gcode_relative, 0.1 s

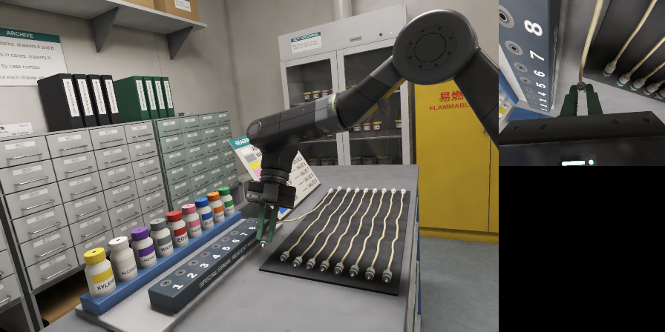R 665 -22 68, 3 52 -86, -91 -34 -23, 14. Base. Camera 331 519 356, 53 -82 -19, -85 -52 -13

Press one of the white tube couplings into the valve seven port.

G91 G1 X1.7 Y-1.0 Z5.6 A-2.7 B-2.4 C2.0 S0.0
